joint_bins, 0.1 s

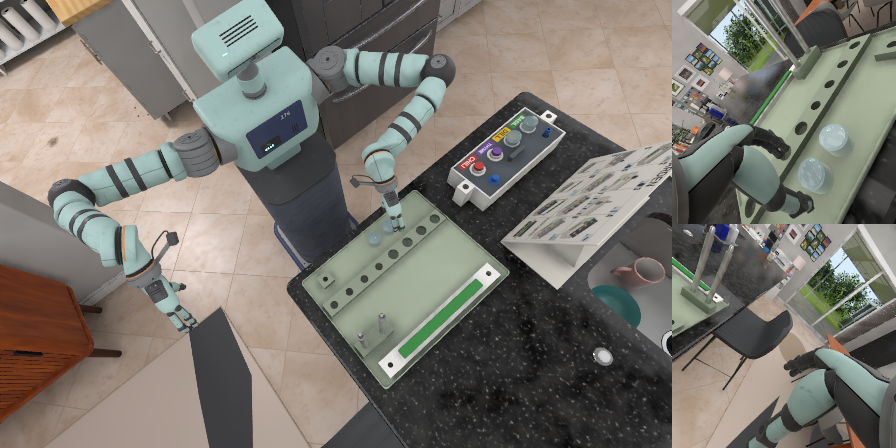R joints 113 116 -88 116 -113 85 -169, 416 -441 1189, 0 0 -100, 98 -18 0, 81, tips 13 -10 103, 18 89 104, 3 90 105. L joints 87 61 -84 123 73 -80 104, 471 115 984, 0 1 -100, -98 20 0, 58, tips 13 -4 105, 20 -74 105, 6 -75 105. Torso joints 270. Base. Camera 795 -179 1904, -41 15 -90, 59 80 -13

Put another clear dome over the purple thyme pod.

128 128 128 128 128 128 128 255 128 128 128 128 128 128 128 128 128 128 127 128 128 128 128 128 185 128 128 128 128 128 128 128 128 128 128 128 128 128
